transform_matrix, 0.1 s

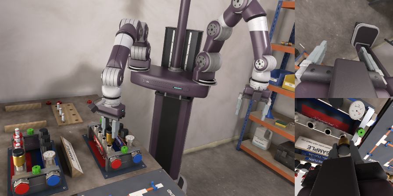R 561 -86 148, 0 0 -100, 11 99 0, 33. L 242 417 226, 0 0 -100, 0 -100 0, 94. Base. Camera 1235 276 600, -88 -30 -36, -35 93 10
right matrix: -0.994 0.107 -0.004 0.561 0.107 0.994 0.001 -0.086 0.004 0.000 -1.000 0.148; gripper: 0.033
left matrix: 1.000 0.000 0.000 0.242 0.000 -1.000 -0.003 0.417 0.000 0.003 -1.000 0.226; gripper: 0.094
base: 0.000 0.000 0.000

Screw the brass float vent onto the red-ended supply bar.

right matrix: -0.996 0.094 -0.004 0.560 0.094 0.996 0.000 -0.086 0.004 0.000 -1.000 0.146; gripper: 0.028
